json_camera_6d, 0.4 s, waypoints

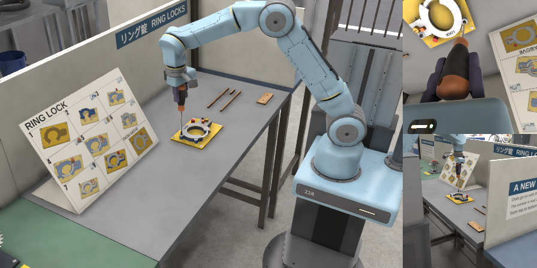R -81 -123 1352, 2 85 53, -63 42 -65, 33. Camera 1679, 0 -83 -55
{"arm": {"position": [-0.081, -0.123, 1.352], "rotation": [0.774, 0.326, -0.543, -0.633, 0.420, -0.650], "gripper": 0.033}}

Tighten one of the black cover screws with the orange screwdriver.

{"arm": {"position": [-0.087, -0.126, 1.362], "rotation": [0.054, 0.516, -0.855, -0.999, 0.027, -0.047], "gripper": 0.023}}
